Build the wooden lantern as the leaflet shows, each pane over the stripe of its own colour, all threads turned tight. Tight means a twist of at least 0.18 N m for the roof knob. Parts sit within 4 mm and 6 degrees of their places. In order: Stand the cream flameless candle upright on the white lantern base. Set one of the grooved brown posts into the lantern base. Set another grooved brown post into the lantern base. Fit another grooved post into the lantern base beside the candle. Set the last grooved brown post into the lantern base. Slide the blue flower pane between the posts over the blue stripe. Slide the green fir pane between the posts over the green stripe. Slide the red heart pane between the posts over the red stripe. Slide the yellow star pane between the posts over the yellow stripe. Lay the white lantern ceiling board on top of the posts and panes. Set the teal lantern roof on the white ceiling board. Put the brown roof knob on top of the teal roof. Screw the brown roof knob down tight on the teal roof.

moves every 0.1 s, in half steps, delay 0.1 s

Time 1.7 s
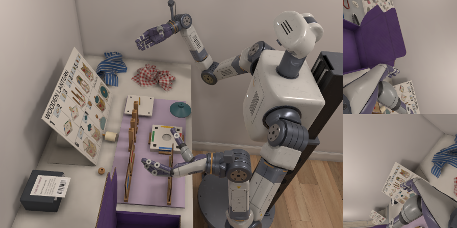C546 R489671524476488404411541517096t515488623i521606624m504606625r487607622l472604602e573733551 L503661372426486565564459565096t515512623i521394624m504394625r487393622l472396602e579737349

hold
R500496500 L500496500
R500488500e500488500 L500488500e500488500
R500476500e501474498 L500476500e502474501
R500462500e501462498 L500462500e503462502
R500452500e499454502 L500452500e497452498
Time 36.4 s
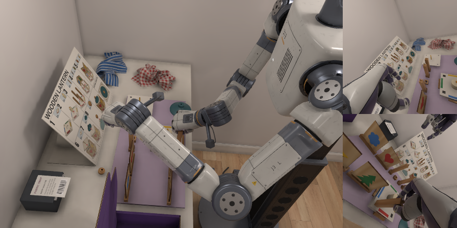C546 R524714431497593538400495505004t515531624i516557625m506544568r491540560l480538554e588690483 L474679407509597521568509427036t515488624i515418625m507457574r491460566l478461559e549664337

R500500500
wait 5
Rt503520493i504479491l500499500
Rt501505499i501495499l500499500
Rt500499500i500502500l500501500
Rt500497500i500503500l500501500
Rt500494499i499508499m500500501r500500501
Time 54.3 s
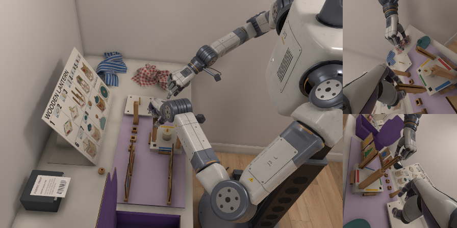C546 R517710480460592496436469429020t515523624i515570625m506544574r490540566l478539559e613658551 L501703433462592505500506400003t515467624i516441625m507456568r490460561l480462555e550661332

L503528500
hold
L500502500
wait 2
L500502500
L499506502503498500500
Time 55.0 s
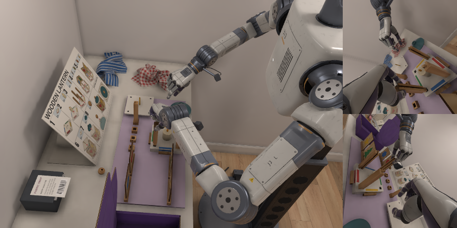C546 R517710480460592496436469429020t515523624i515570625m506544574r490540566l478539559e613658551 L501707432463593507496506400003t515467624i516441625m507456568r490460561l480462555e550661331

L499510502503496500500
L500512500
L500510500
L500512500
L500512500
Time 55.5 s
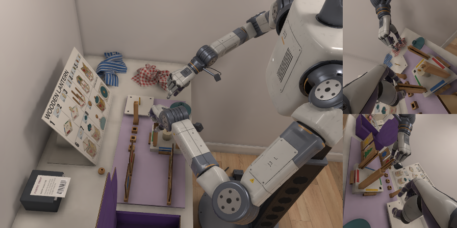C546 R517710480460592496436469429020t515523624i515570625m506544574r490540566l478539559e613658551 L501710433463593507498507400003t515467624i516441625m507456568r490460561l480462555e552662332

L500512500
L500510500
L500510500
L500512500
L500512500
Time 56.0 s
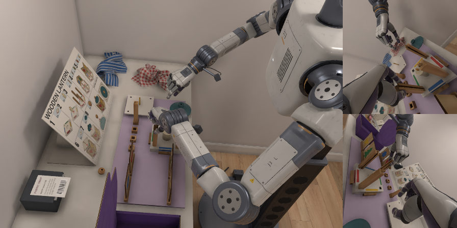C546 R517710480460592496436469429020t515523624i515570625m506544574r490540566l478539559e613658551 L501712433463593507498507400003t515467624i516441625m507456568r490460561l480462555e552663332

L500510500
hold
hold
L500500500
hold
hold
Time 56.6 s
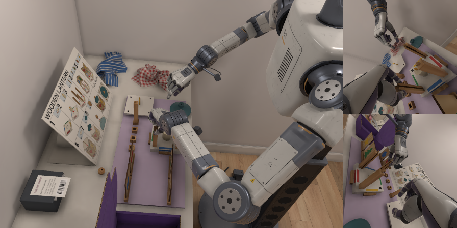C546 R517710480460592496436469429020t515523624i515570625m506544574r490540566l478539559e613658551 L501714433463593507498507400003t515467624i516441625m507456568r490460561l480462555e552663332

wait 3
Lt502484495i503516494l500501500
L500500500t500500499i500501500l500500501
Lt500502500i499498500l500499500
Lt500504500i499496500l500499500
Lt500509500i499489499m500500502r500500501l500500501
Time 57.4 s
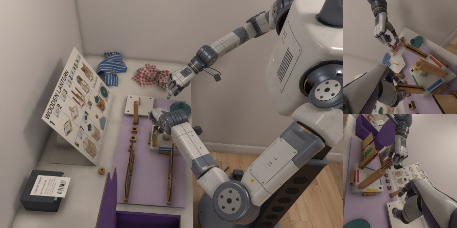C546 R517710480460592496436469429020t515523624i515570625m506544574r490540566l478539559e613658551 L501714433463593507498507400007t515470624i516440626m507457568r490460561l479462555e552663332

Lt500509500i499489499r500500502l500500502
Lt500504501i499493500m500501503r500499503
Li500499500m500500502r500500503l501500502
Lm500500502
Lm500500502r500500502l500500502
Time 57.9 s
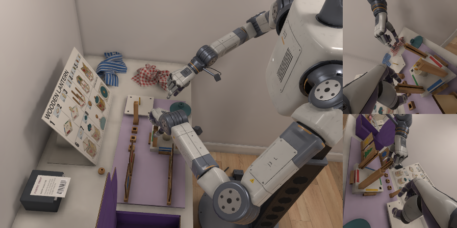C546 R517710480460592496436469429020t515523624i515570625m506544574r490540566l478539559e613658551 L501714433463593507498507400020t515478625i515429625m507457571r490459564l479461557e552663332

Lm500500502
Lr500500501
L500490500
L500474500
R489496495503506500500 L498458499
R469492488507520497500 L498446499500498500500
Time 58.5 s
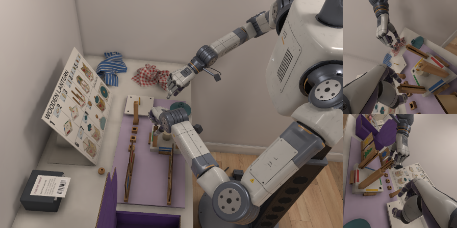C546 R517710480460592496436469429020t515523624i515570625m506544574r490540566l478539559e613658551 L501711433463593507498507400019t515477625i515429625m507457574r490460566l478461559e552663332

R440484474512538494500e470594415 L489448485502486494500
R411476463515558489500e429614373 L471460465505466486500
R385468457519572487500e384612331 L453478445511448478500
R370466451520582482500e348588303 L442496434516436474500
R374476449518580481500e337544308 L441510428517432476500
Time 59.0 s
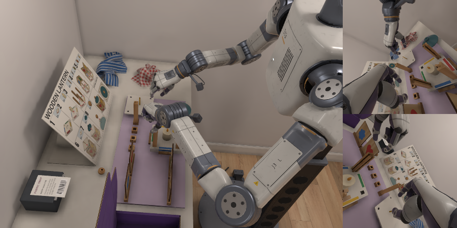C546 R498706474472593522410482461020t515523624i515570625m506544574r490540566l478539559e601680527 L495701425472596503525511404019t515477625i515429625m507457574r490460566l479461559e552660329

R392496455514568483500e352498353 L446516434520436480500
R422518469510550485500e387474414 L456514444518446486500
R462534488507526493500e437474477 L471508462513462492500
R488544499503510500500e479488509 L483504478508476496500
R500546503e502498511
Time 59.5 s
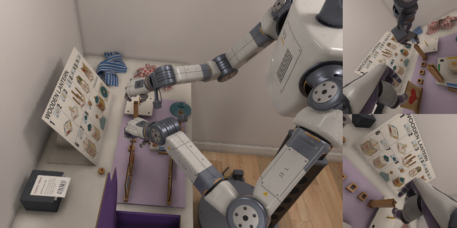C546 R479709466497592538400496503020t515523624i515570625m506544574r490540566l478539559e570682496 L484704411484598508567517428019t515477625i515429625m507457574r490460566l478461559e560664325

R500534500
R501518498
hold
R500500500 L500500500
hold
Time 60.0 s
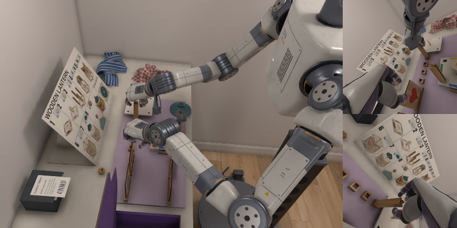C546 R479714466496593538400495503020t515523624i515570625m506544574r490540566l478539559e570682498 L484704410484598508569517430019t515477625i515429625m507457574r490460566l478461559e560665325

hold
hold
Rt500504500i500495500
R499502502
Ri500495500
R499502502t500503500i500495500
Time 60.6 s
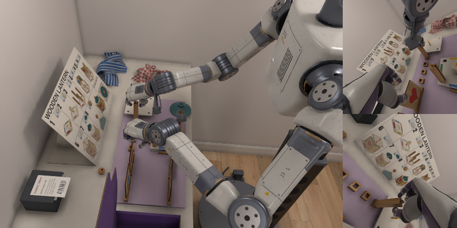C546 R479714467496593538400495503015t515526624i516567625m506544574r490540566l478539559e570682498 L484704410484598508569517429019t515477625i515429625m507457574r490460566l478461559e560665325

R500502500t500503500i500495500
Rt500503500i500495500
Rt500503500i501495500
Rt500503500i501495500
Rt499500500i500498499
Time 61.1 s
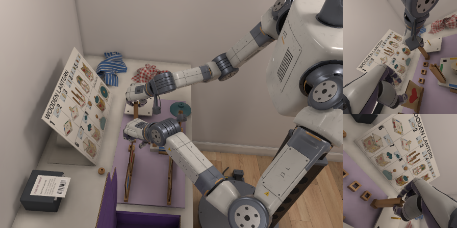C546 R479715467496593538400495503008t515529624i516560626m506544574r490540566l478539559e570682498 L484704410484598508569517429019t515477625i515429625m507457574r490460566l479461559e560665325

Rt501512497i502488495m500499499r500500499l501500499
Rt503524491i504477489m500500497r500500497l501500497
Rt504532487i505471486
Ri505472486m500500497r500500497l501500497
Rt504530487l501499498
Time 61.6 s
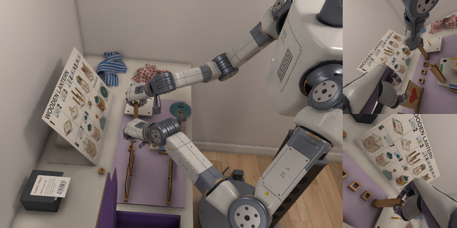C546 R479715467496593538400495503005t515531624i516557625m507544571r490540563l479539557e570682498 L484704410484598508569517429019t515477625i515429625m507457574r490460566l478461559e560665325

hold
hold
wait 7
Lt500501500i500499501m499499502
Lt500508501i501491502m499499510
Lt500521501i503480502m498487534
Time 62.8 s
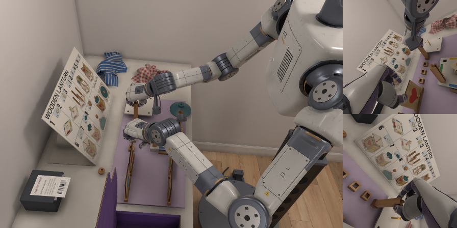C546 R479715467496593538400495503004t515532624i516557625m507544570r490540562l480538555e570682498 L484704410484598508569517429019t515477625i515429625m506457574r490460566l478461559e560665325

Lt501527500i507472499m498456547
Lt501526497i504478497m499443537
Li505486497m502459515
Lm502477501
Lm502490499
